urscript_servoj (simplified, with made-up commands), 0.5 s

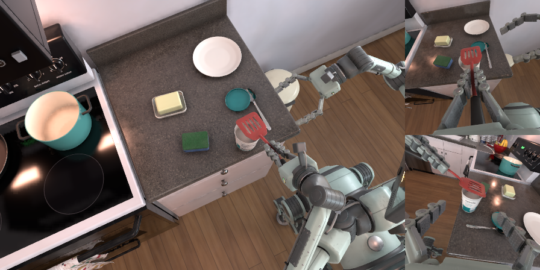R joints 84 13 -48 102 -85 69 -2, 455 192 163, 0 88 -47, 100 0 0, 116. L joints 56 118 8 137 -62 79 49, 347 306 192, 78 2 -63, 6 -100 5, 8. Torso joints 235. Camera 155 551 1007, 36 -9 -93, -41 -91 -7
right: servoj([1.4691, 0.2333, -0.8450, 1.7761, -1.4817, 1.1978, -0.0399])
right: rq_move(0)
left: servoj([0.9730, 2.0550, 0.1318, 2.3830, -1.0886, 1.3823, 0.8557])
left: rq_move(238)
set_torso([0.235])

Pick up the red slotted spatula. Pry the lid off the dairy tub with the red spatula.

right: servoj([1.4870, 0.1958, -0.8569, 1.6996, -1.4331, 1.2636, -0.2795])
right: rq_move(88)
left: servoj([0.8173, 2.0510, 0.1688, 2.2775, -1.1470, 1.3051, 0.7797])
left: rq_move(254)
